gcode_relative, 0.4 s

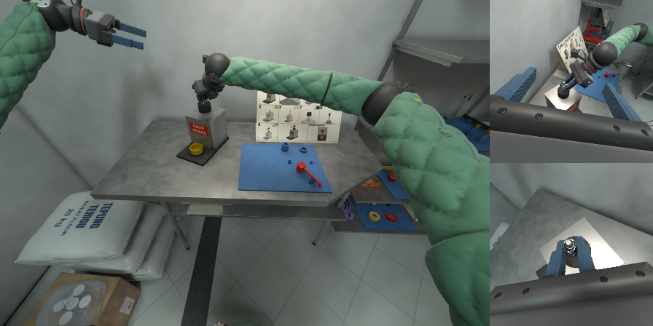R 887 215 236, 55 47 -69, 66 -76 0, 18. L 812 361 454, 33 -89 -32, -94 -31 -13, 110. Base. Camera 148 8 541, 74 2 -68, 4 -100 0

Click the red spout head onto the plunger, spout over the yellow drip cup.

T1 G91 G1 X-1.2 Y-1.8 Z1.0 A0.0 B0.0 C0.0 S35.2
